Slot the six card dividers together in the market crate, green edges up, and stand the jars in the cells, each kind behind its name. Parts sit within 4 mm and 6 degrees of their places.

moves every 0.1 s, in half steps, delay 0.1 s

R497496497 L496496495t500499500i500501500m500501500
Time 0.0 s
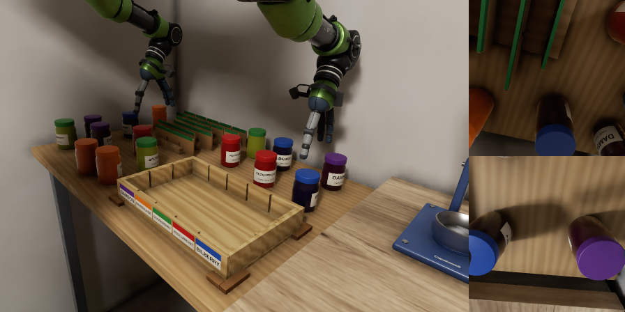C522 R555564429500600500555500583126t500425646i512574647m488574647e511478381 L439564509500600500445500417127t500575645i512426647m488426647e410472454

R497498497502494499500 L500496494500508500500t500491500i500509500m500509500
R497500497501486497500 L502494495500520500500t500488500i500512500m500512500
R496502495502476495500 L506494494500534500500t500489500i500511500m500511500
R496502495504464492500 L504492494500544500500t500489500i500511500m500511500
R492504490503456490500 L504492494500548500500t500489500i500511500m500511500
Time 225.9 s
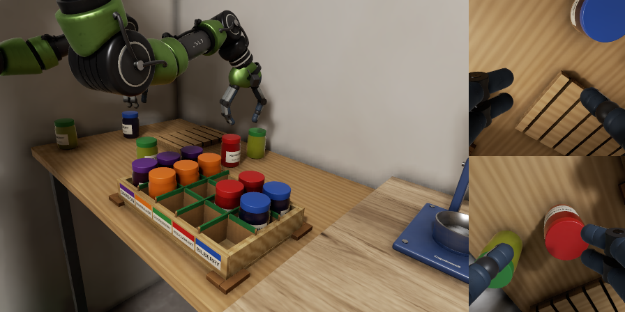C522 R511559465500600499408500462056t500463646i512536646m488536647e454515384 L427559503500600499520501598056t500537645i512464646m488464646e360523431

R497498533 L448496574500484500500
L463496551
L479498529
L490498512503498501500
hold
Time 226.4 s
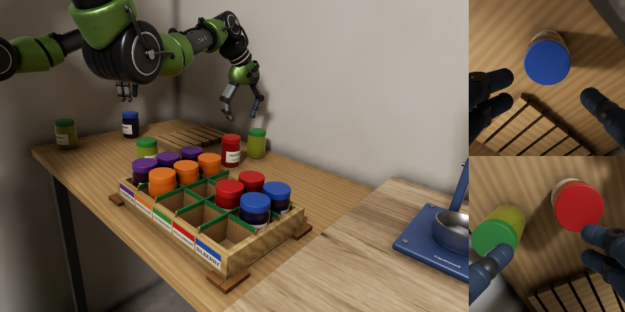C522 R511559473500600500409500458056t500463646i512536646m488536647e456512389 L417558519501600499509501600056t500537645i512464646m488464646e363523435

hold
hold
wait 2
R501498497 L501498497
R502498495 L502496495
hold
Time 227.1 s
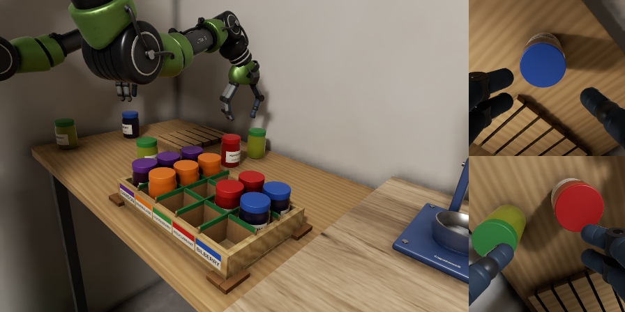C522 R511559473500600500409500458056t500463646i512536646m488536647e456513389 L417558519500600500508500600056t500537645i512464646m488464646e363523435

hold
hold
hold
L499500498 B499496500
B496484500
B492468501
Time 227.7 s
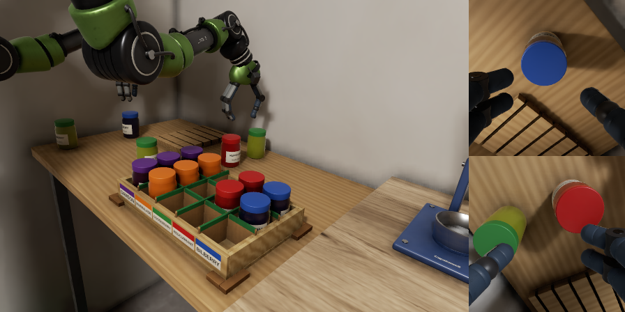C522 R511559473500600500409500458056t500463646i512536646m488536647e456513389 L417558519500600500508500600056t500537645i512464646m488464646e363523435

B490456502
B489453501
B491460501
R498500501 B494475500
hold
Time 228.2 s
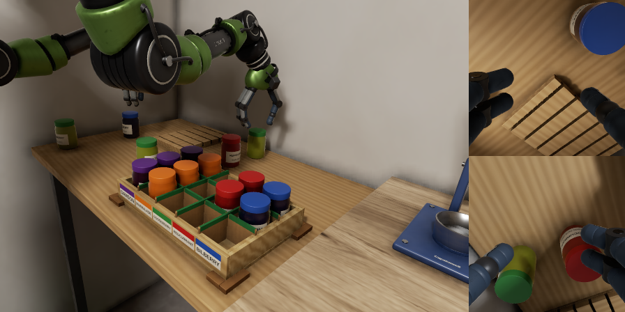C522 R523558454499600500410500457056t500463646i512536646m488536647e467513371 L428557500500600501508499600056t500537645i512464646m488464646e374523418

hold
hold
hold
hold
hold
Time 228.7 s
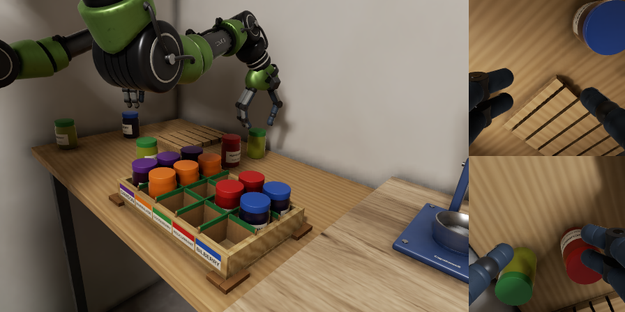C522 R522559456500600499410500457056t500463646i512536646m488536647e468512370 L427559502501600499508501600056t500537645i512464646m488464646e375523416

hold
hold
hold
hold
hold
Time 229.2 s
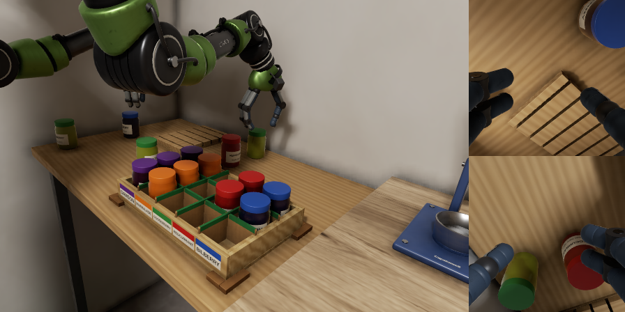C522 R524559453500600500410500457056t500463646i512536646m488536647e468513370 L429558499500600500508500600056t500537645i512464646m488464646e375523416

hold
hold
hold
hold
hold
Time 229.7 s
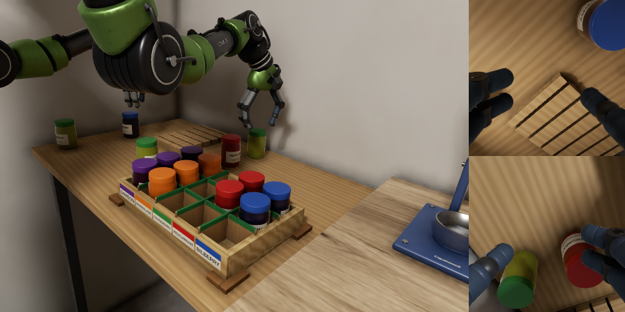C522 R523559454500600500410500457056t500463646i512536646m488536647e468513370 L429558500500600500508500600056t500537645i512464646m488464646e375523416

hold
hold
R500502511
R501504525503500501500
R502510548508500504500
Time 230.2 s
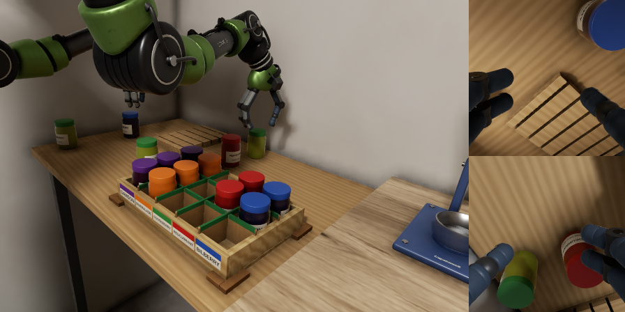C522 R523559454500600500410500457056t500463646i512536646m488536647e468512370 L429558500500600500508500600056t500537645i512464646m488464646e375523416

R504516571513500506500
R505524592518500508500
R506526606520500510500
R505524602520500508500
R505520592517500507500
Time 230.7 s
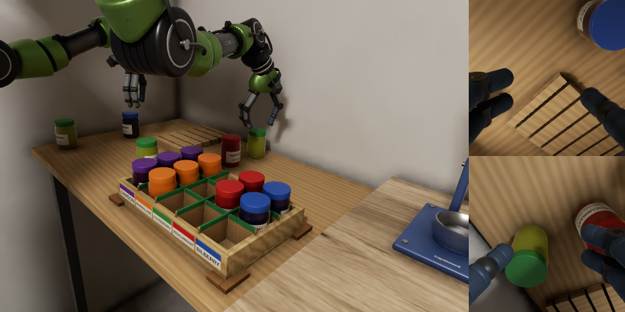C522 R524563469496600508410499457056t500463646i512536646m488536647e472506380 L429558500500600500508500600056t500537645i512464646m488464646e375523416

R504516569512500504500
R502510548
R501504525504500501500
hold
hold
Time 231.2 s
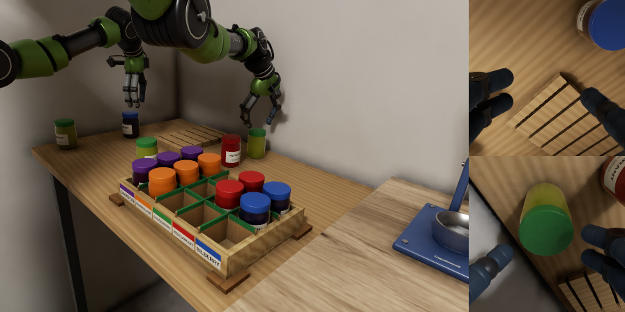C522 R525566484492599515410500457056t500463646i512536646m488536647e476497390 L429558500500600500508500600056t500537645i512464646m488464646e375523416

hold
hold
R499510496t500497500i500503500m500503500
R499520496
R499532496
R499536498
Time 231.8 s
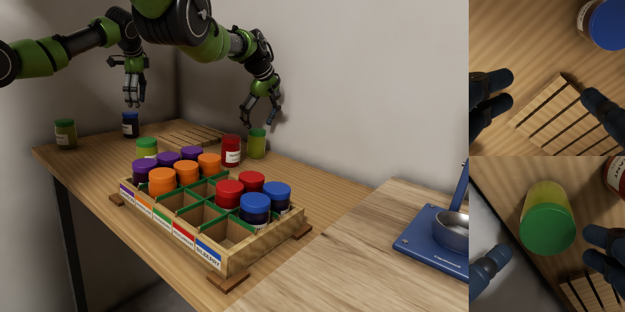C522 R525568484493598516410500457060t500461646i512538646m488538647e476496391 L429558500500600500508500600056t500537645i512464646m488464646e375523416

R499536496
R499528496
R499518496
hold
hold
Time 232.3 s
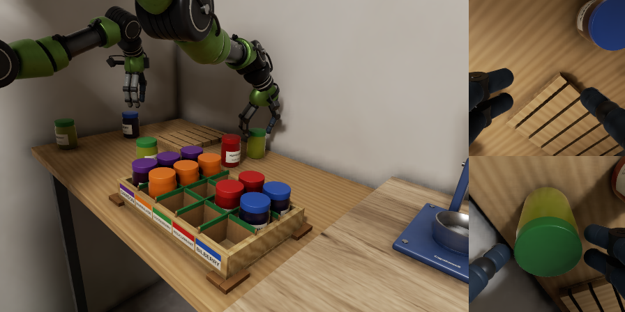C522 R525574484493598516410500457062t500460646i512539646m488539647e477494393 L429558500500600500508500600056t500537645i512464646m488464646e375523416

hold
hold
Rt500508500i500492500m500492500 L485500495500496500500
Rt500503500i500498500m500498500 L469502490500492500500
Rt500512498i500491499m500491499 L443506482500482500500
Rt500505500i500500501m500495500 L422510477500472500500
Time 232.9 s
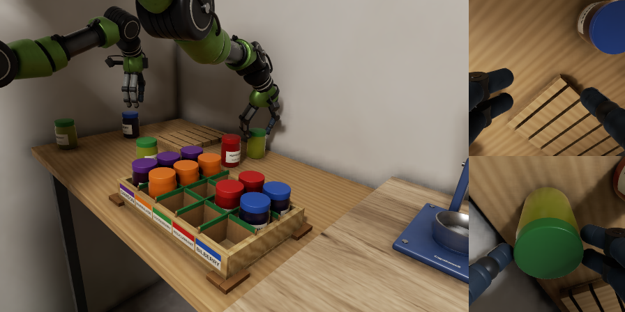C522 R525575484493598516410500457054t500464646i512535646m488535647e477494393 L427559500500600500506500600056t500537645i512464646m488464646e374523415

Rt500500501m500495500 L405512472500462500500
Rt500508498i500493499m500494499 L401514472500456500500
Rt500520494i500483496m500486497 L403512471500454500500
Rt500531489i500477494m500478494 L406512474501452502500
Rm500478494 L406512474501452502500
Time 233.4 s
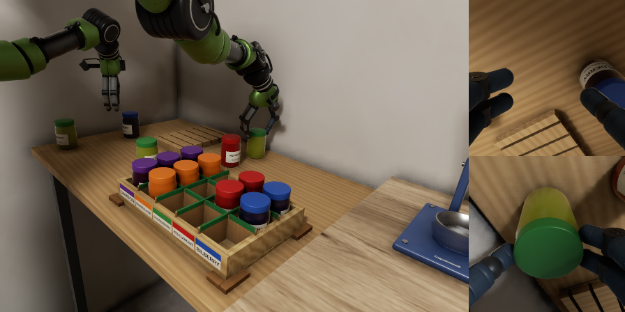C522 R525575484493598516410500457048t500468645i512534647m488532646e477494393 L409561495501600500482500598056t500537645i512464646m488464646e367523406

R501496496i500476494m500476494 L406512474501452502500
R499482496 L403514473501452502500
R498466494 L400514470501452502500
R498434488 L400514470500456500500
R494408479 L403512471500464500500
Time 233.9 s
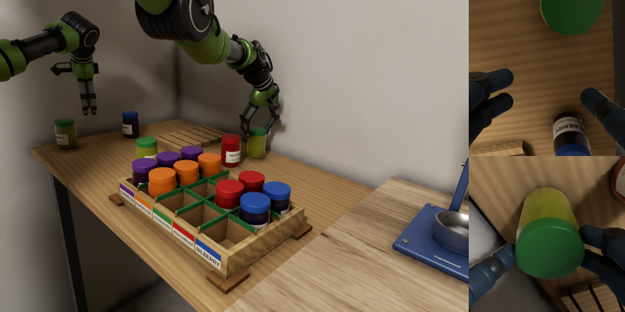C522 R525573484493598516410500457047t500469645i512534647m488532647e477495392 L390564490500600500450500587056t500537645i512464646m488464646e364522397

R490386459 L422510477500474500500
R483376442 L443506482
R477382417 L468502488
R472398398 L485500493501498502500
R465428379
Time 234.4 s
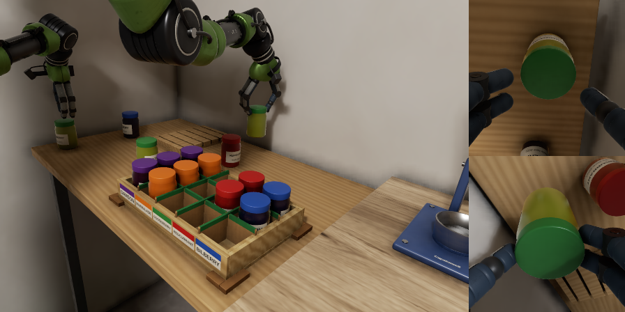C522 R523552476493598516410501457047t500469645i512534647m488532647e473504382 L375566487501600500436500577056t500537645i512464646m488464646e364521390

R462454365
R459478355
R457490352
R457498352
R457500352
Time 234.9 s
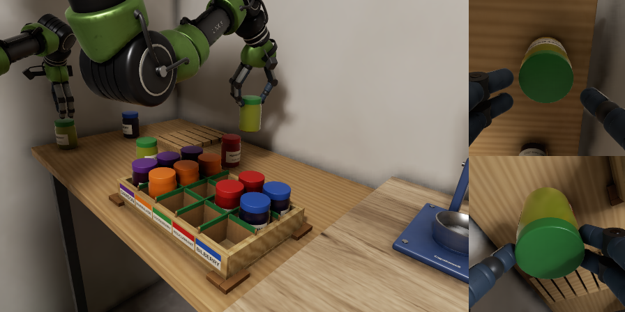C522 R515543451493598516410501457047t500469645i512534647m488532647e464517362 L375566486500600500435500576056t500537645i512464646m488464646e364521389

R458500354
R459502355
R461512363
R464526375
R472550404
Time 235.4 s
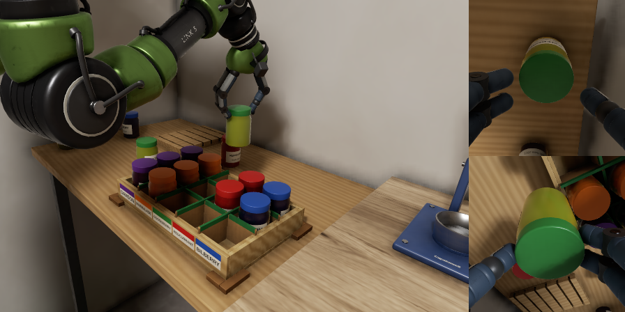C522 R507544422493598516410501457047t500469645i512534647m488532647e452523338 L375566486500600500435500576056t500537645i512464646m488464646e364521390

R481568435
R490570465
R494556483
R498534494
hold
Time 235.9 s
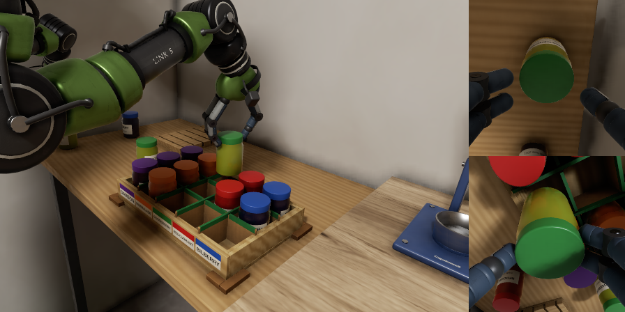C522 R503555409492598516410500457047t500469645i512534647m488532647e443523324 L375566486500600500435500576056t500537645i512464646m488464646e364521390

hold
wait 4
L497500499
R497496499
hold
hold
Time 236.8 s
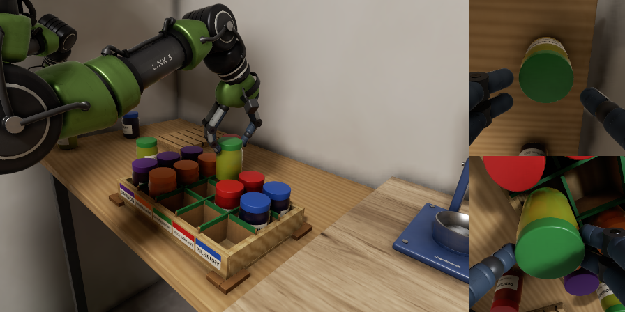C522 R503558409493598516410500457047t500469645i512534647m488532647e443523324 L375566486500600500435500576056t500537645i512464646m488464646e364521390

R498504501 L497510499t500503500i500497500m500497500
R497512503499500503500 L497520497
R497520503497500503500 L497534497
R499524503m500476492 L497538497
R497536499 L497536497
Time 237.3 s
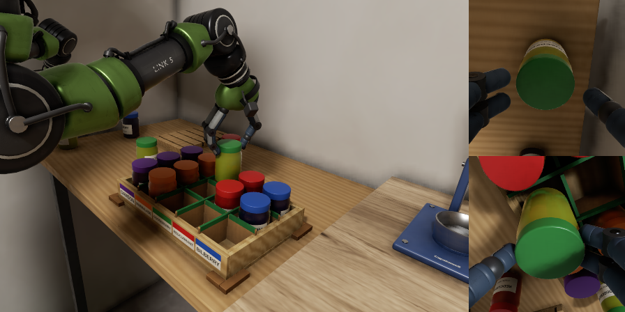C522 R503560409491599515410499457047t500469645i512534647m488532647e443523324 L374570486500600500435500576062t500540645i512462646m488462646e364521389

R499546498 L497530499
R497554497
R499554498
R499546498 L499502498
R499534498 L499500498
